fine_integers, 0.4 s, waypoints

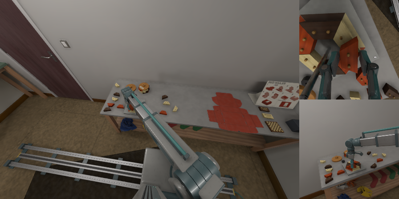R 534 436 66, 0 0 -100, -87 50 0, 42. Base. Camera 29 180 899, 60 8 -80, 14 -99 0
53431,43646,6575,15711,-27197,15,4210,0,0,0

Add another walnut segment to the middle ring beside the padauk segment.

54152,45763,12575,15833,-27096,24,5106,0,0,0
